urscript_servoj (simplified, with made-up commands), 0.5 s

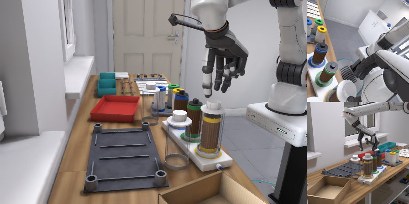R joints -19 28 73 -71 153 105, 535 116 263, 0 0 -100, -87 -49 0, 62, tips 22 25 177, 33 108 178, 8 109 178, -14 57 94, -30 56 84. Torso joints 468. Base. Camera 1004 759 484, -35 -87 -33, -93 37 3
servoj([-0.3316, 0.4970, 1.2803, -1.2433, 2.6689, 1.8257])
rq_move(139)
set_thumb([0.022, 0.025, 0.177])
set_index([0.033, 0.108, 0.178])
set_middle([0.008, 0.109, 0.178])
set_ring([-0.014, 0.057, 0.094])
set_little([-0.030, 0.056, 0.084])
set_torso([0.468])
set_base([0.000, 0.000, 0.0000])

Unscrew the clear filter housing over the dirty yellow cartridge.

servoj([-0.3180, 0.5095, 1.2735, -1.2182, 2.6767, 1.8539])
set_ring([-0.015, 0.057, 0.094])
set_little([-0.030, 0.056, 0.085])
set_base([0.000, 0.000, -0.0004])
